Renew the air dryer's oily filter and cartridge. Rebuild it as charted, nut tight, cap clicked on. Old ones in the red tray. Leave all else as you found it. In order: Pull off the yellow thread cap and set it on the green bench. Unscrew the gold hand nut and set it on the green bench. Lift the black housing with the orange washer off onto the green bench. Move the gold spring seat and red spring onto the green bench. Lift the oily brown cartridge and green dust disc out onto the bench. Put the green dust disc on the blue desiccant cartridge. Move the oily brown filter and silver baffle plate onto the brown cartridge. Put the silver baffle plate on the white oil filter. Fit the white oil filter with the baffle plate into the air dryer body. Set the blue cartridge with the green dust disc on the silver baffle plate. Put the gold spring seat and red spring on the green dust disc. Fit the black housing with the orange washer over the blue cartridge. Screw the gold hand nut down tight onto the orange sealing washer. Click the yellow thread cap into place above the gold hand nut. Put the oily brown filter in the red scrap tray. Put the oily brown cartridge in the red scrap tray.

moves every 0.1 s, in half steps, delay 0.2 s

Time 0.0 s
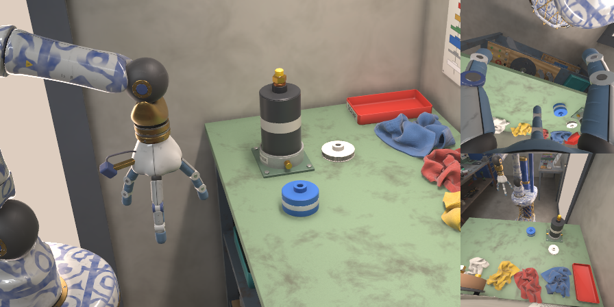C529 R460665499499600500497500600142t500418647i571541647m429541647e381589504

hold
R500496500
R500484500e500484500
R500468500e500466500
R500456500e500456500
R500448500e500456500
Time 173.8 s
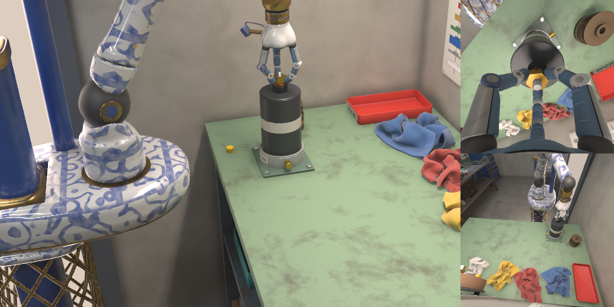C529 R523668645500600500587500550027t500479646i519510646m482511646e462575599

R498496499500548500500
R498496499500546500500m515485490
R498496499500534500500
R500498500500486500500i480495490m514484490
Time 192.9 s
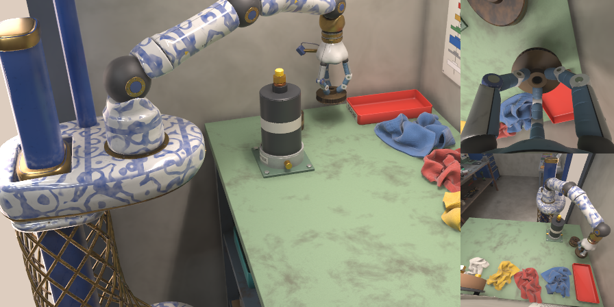C529 R564702702500600500571500570026t500479646i519510646m483510646e501621652

hold
hold
hold
hold
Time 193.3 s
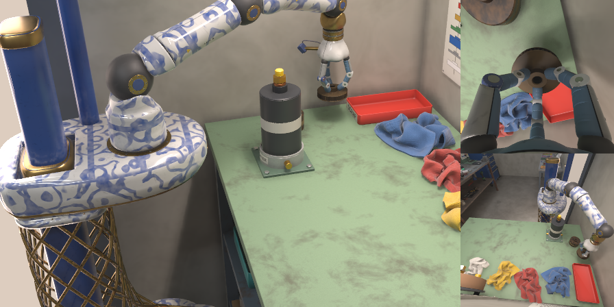C529 R565702703500600500571500570026t500479646i519510646m483510646e502621654

hold
hold
R517498504504500491500
R537498507507500480500
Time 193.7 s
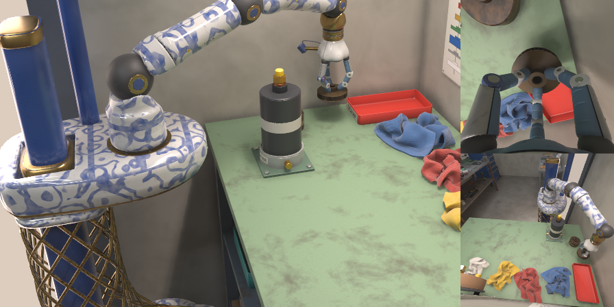C529 R565702703500600500571500570026t500479646i519510646m483510646e502621654

R564500507511502471500
R584500506514502466500
R583498498516502464500
R572496492514502463500
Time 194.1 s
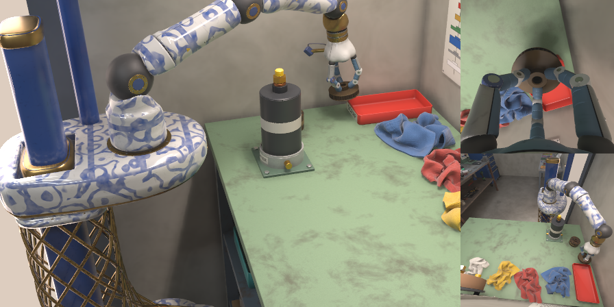C529 R573702705512599505571488570026t500479646i519510646m483510646e502620654

R571494494515502462500
R579494500515502462500t500512494m516491492
R592496509514502463500
R596498520513502468500
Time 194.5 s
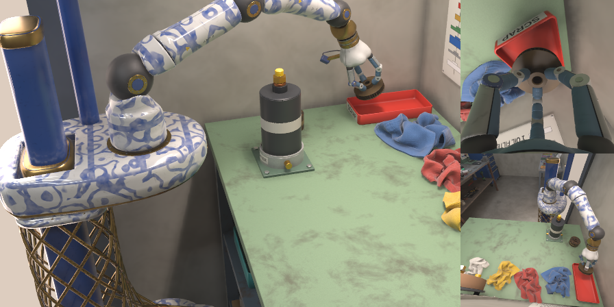C529 R590702705538591515565462566026t500479646i519510646m483510646e503619651

R576502520511500471500
R550502513509500477500
R524498507506500485500
hold
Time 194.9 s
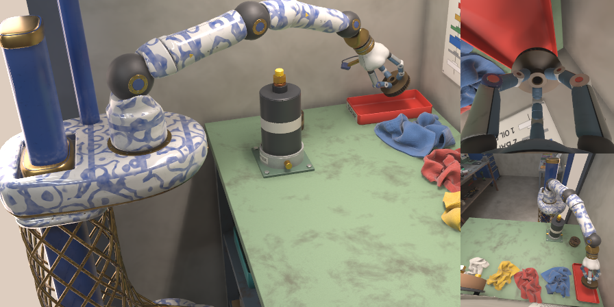C529 R610702708559577523553441561026t500479646i519511646m482510646e506631653

hold
hold
R500518500500502500500
R501536498
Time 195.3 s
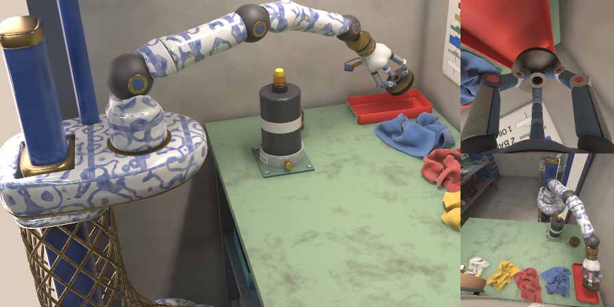C529 R613702709563574524551438560026t500479646i519511646m482510646e506633653

R501544498
R500542500
R500540500
R500532500t500509496i488493494m512494494
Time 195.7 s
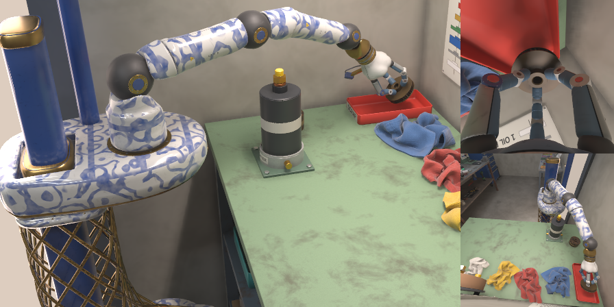C529 R613709709563574524551438559026t500479646i519511646m482510646e507637654

R500520500t500503499i496498499m504498499
R500508500t500499500i501500500m499500500
Rt500499500i501501500m499501500
R500500500t500498500i501501500m499501500
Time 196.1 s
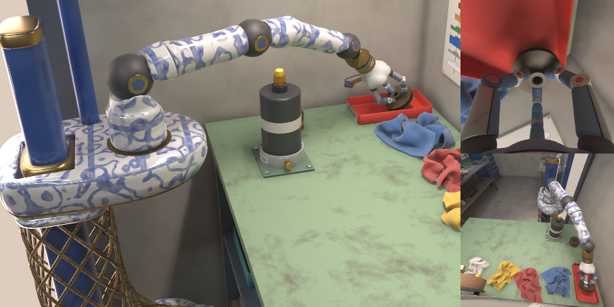C529 R613715709563574524551438559027t500478646i519511646m482510647e507643654

Rt500498500i502501500m498501500
Rt500494500i505503500m494503500
Rt500493500i506504500m492504500
Rt500494500i506503500
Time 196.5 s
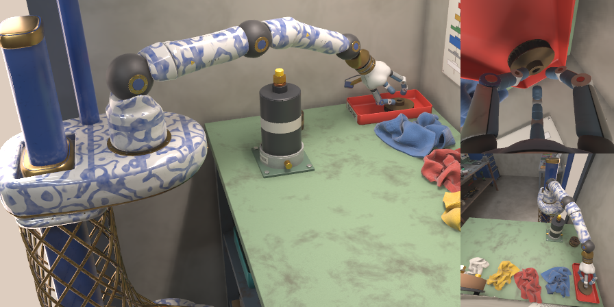C529 R613715709563574524551438559032t500476646i521512646m480512647e507644654

hold
R498500499i502501500
R485488494499498504500t500499501
R462472488495498511500t500498501i501501500m499501500
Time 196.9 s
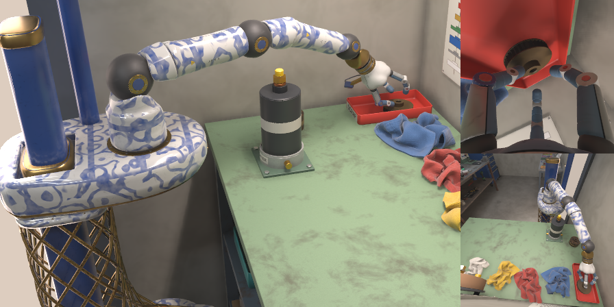C529 R613715709563574524551438559046t500469646i527515647m473515647e507643654

R433468484491496516500t500493500i506504500m494504500
R408476481489494522500t500488500i510506500m490506500
R395482479487494528500t500484500i514508500m486508500
R392488479486492530500t500482500i516509500m484509500
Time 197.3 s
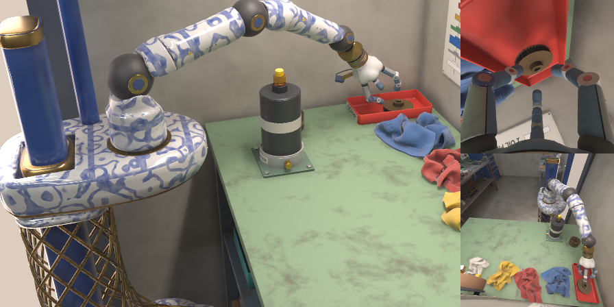C529 R602711706556580522555445563054t500465647i530518647m470517647e505629654

R392490482485492531500t500482500i517510500m483510500
R394492480484492533500t500484500i515509500m485509500
R392492482484492533500
R392492482486492530500m495503499
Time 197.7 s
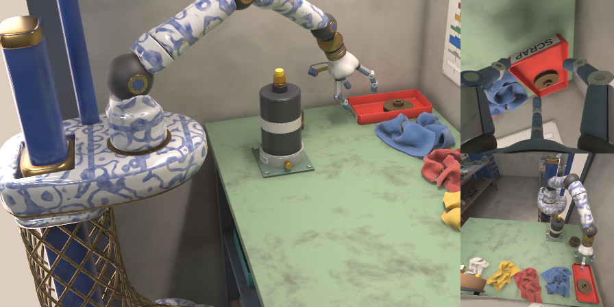C529 R582708702540590517560460570090t500446647i546526647m454526647e499610650

R391492481487494525500
R391492481489494522500
R391496481489494522500
R394498480489496522500
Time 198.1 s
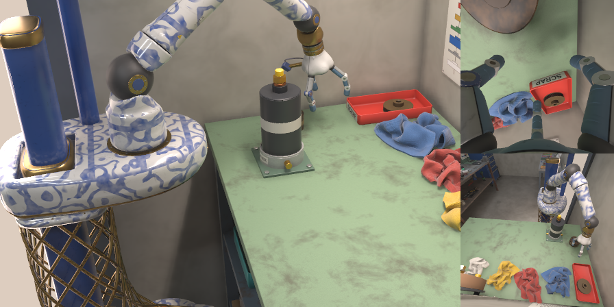C529 R555707697519598508562482576112t500436647i555532647m445532647e494600648

R412500486490496520500
R437502489490496520500
R466502493494496515500
R487502498
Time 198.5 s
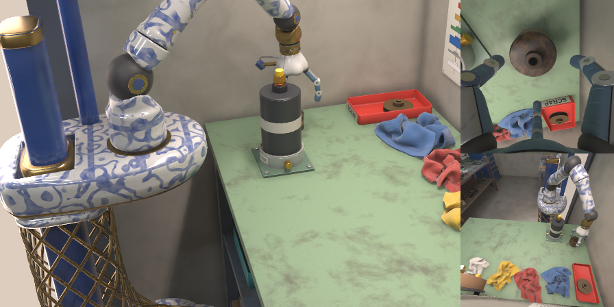C529 R536706693507600503561494579112t500436647i555532647m445532646e488592646

hold
hold
R500524500
R500546500
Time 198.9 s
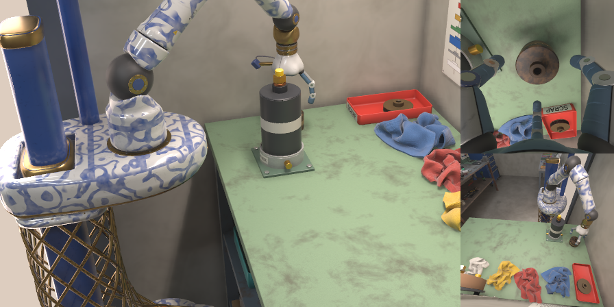C529 R531706692500600500560500580112t500436647i555532647m445532646e488592646

R500550500
R500542500t500504500i498499500m503498500
R498526499t500510500i494496500m508496500
R500510500t500513500i490494500m511494500
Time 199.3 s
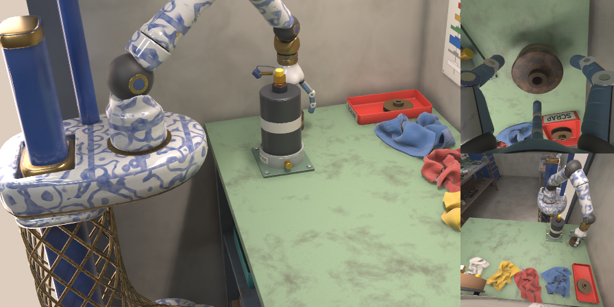C529 R531715692500600500560500580112t500436647i555532647m445532646e490596648

R500504500t500509500i490494500m511494500
Rt500505500i490494500m510494500
Rt500503500i496498500m504497500
Rt500493500i499500500m501499500
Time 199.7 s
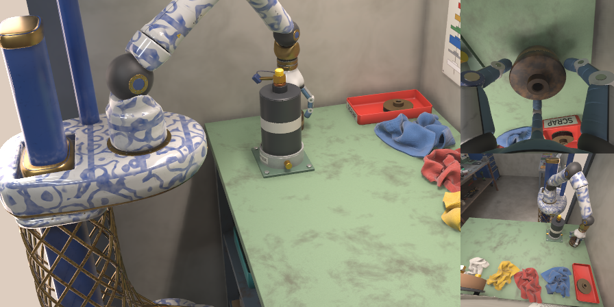C529 R531718692500600500560500580090t500448647i547527647m454527646e492598649

Rt500499500i492496499m508495499
Rt500506499i484491497m517490497
Rt500514499i478488496m522488496
R500498500
R506486502500496497500
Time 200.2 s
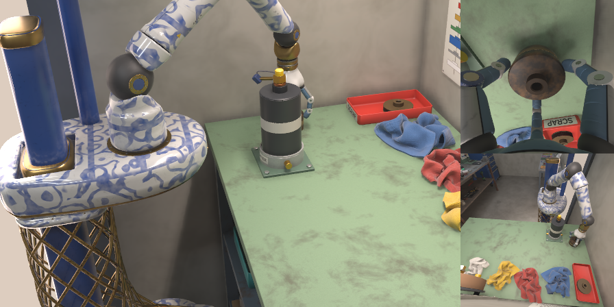C529 R531718693500600500560500580087t500445647i544525647m457524646e492598649

R519472504501492496500
R549462510501488491500
R576460517501484488500
R591464521501480488500
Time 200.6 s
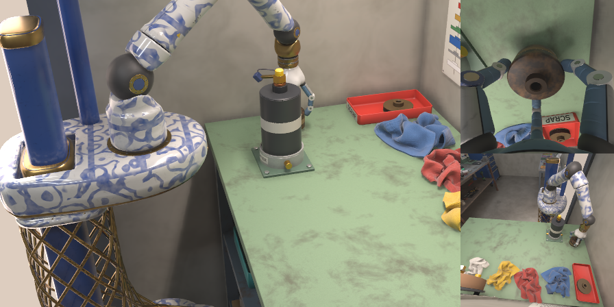C529 R533715693502600500558499582083t500447647i543523646m458522646e491597649

R594466523502478487500
R594470523503476485500
R594474523503474482500
R596476520504474481500
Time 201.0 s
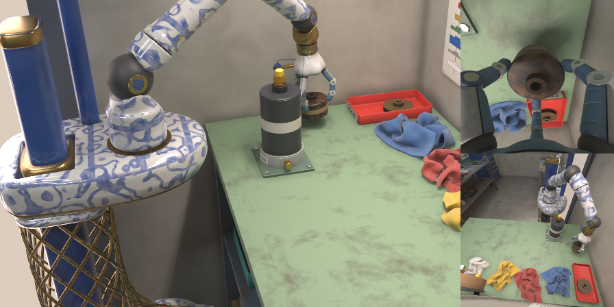C529 R549709697508600501547495588083t500447647i543523646m458522646e495602648

R598478521503476482500
R598480518503478485500
R593482517503480485500
R575486512502482487500
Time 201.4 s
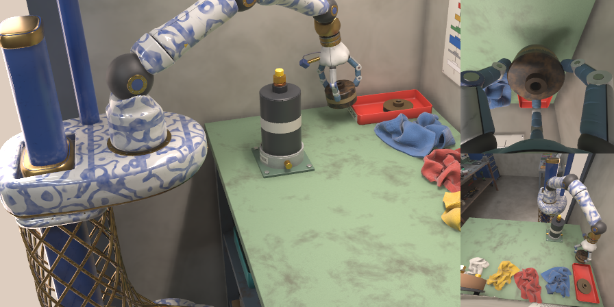C529 R570703702519598506529488595083t500447647i543523646m458522646e501613649

R550490509503486490500
R527494504503492492500
hold
R500496500
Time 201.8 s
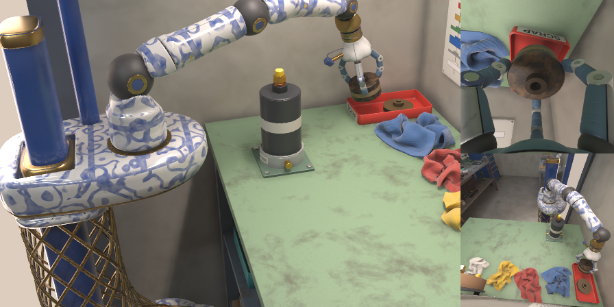C529 R588701705526596511513485598083t500447647i543523646m458522646e506629652

hold
R500500500i479492496
R500514500
R502530501
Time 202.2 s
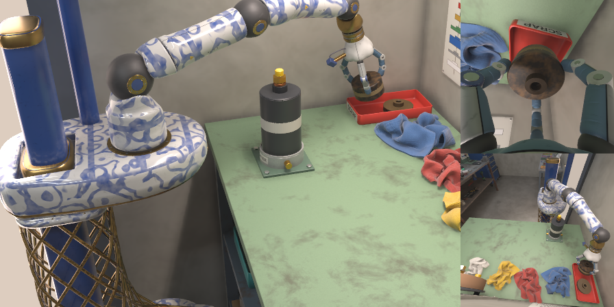C529 R590700706528595512511484598083t500447647i543523646m458522646e506629652

R502540501
R500542500
R500538500
R500532500t500509500i484494498m515493498
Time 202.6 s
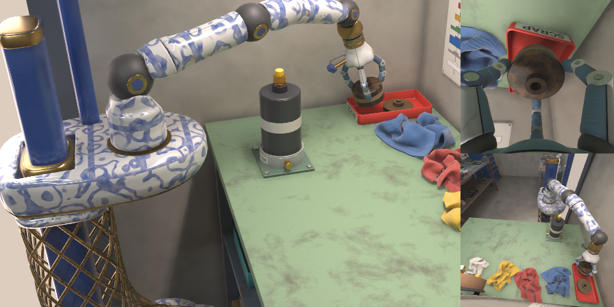C529 R590706706528595512511484598083t500447647i543524646m458522646e507633652

R500518500t500503500i495498500m505498500
R498506499t500499500i501500500m499500500
R498500499t500499500i501500500m499501500
R500500500t500498500i501501500m499501500
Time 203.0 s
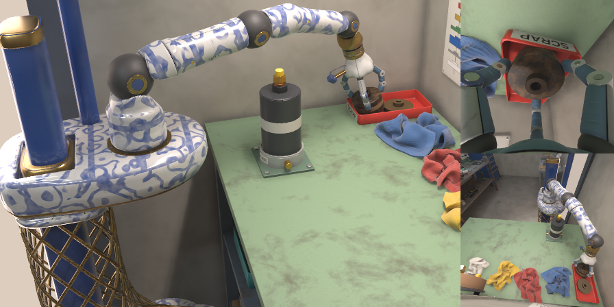C529 R591713706528595512511484598084t500447647i543524647m458523647e507637653

Rt500498500i502501500m499501500
Rt500492500i508505500m491506500
Rt500494500i508505500m491506500
Rt500497500
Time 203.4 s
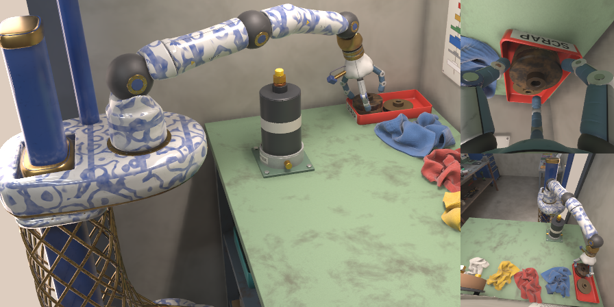C529 R590714706528595512511484598088t500445647i545525647m456524647e507637653

Rm497503500
Ri501501500
R494486498i500501500
R489468495
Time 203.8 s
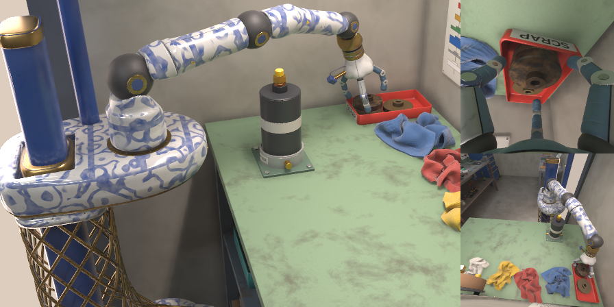C529 R590714706528595512511484598104t500439647i552529647m448529647e507637653

R484450491
R481438489
R473430483
R464424479
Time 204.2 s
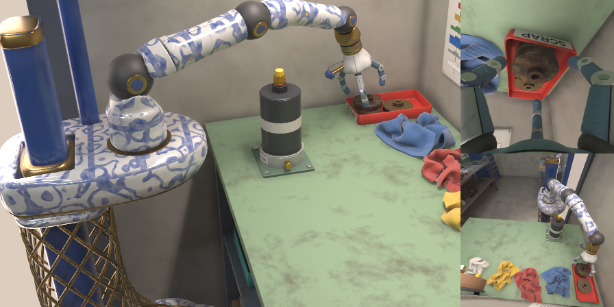C529 R589709705528595512511484598104t500440647i552530647m448530647e506628651

R464432479e479424468
R471448482
R484470488
R493488495
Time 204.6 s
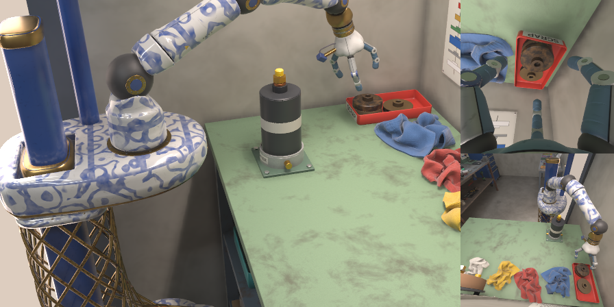C529 R582693701529595513511484598104t500440647i552530647m448530647e502610645

hold
hold
hold
hold
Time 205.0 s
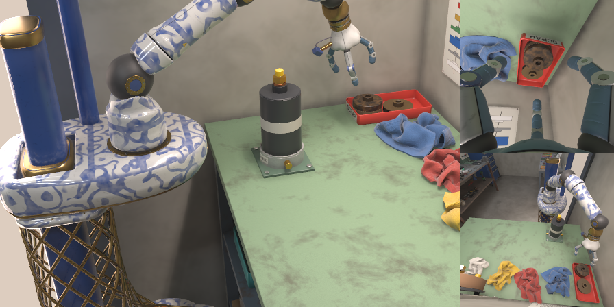C529 R580689699528595513511484598104t500440647i552530647m448530647e500606643

hold
hold
hold
hold
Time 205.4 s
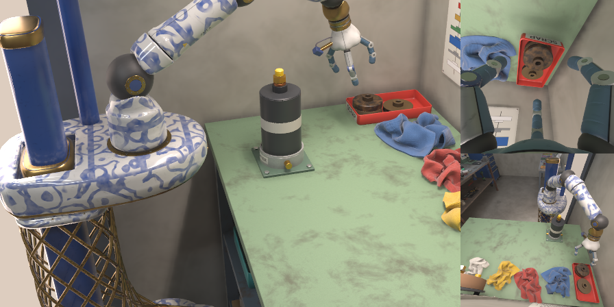C529 R580689699528595512511484598104t500440647i552530647m448530647e501606643

hold
hold
hold
hold
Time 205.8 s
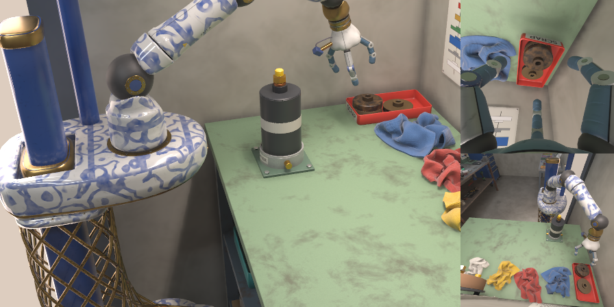C529 R580689699528595512511484598104t500440647i552530647m448530647e501606643

done
